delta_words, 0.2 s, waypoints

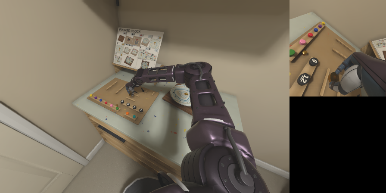R -99 451 502, 0 100 0, -74 0 68, 10, tips 13 23 105, 13 55 105, 6 37 53, -8 34 48, -18 34 43. Base. Head -34 44. Camera 530, 0 69 72, 100 0 0

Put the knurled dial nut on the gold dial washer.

R right 53 up 22 away 4 tipnear 1 cw 3 close 10t501513496i502488496m500500500r500500500l500500500 B500500500
